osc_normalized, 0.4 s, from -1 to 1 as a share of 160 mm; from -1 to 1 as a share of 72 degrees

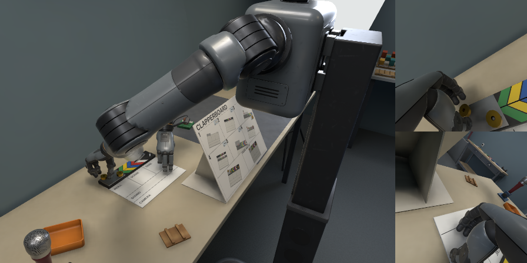R 428 -14 20, 0 0 -100, -50 87 0, 34, tips 17 22 123, 26 72 124, 6 72 124, -13 40 66. L 579 189 43, -1 -1 -100, -99 -14 1, 34, tips 16 -22 123, 26 -72 124, 6 -73 125, -13 -41 66. Base. Camera -114 779 711, 41 -77 -49, -87 -49 4

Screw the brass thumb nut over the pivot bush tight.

[0.000, 0.000, 0.000, 0.000, 0.000, 0.000, 0.26, 0.000, 0.000, 0.000, 0.000, 0.000, 0.000, 0.000, 0.000, 0.000, 0.000, 0.000, 0.000, 0.009, 0.008, -0.001, 0.006, -0.001, 0.677, 0.29, 0.000, 0.000, 0.000, 0.000, 0.000, 0.000, 0.000, 0.000, 0.000, 0.000, 0.000, 0.000, 0.000, 0.000, 0.000]
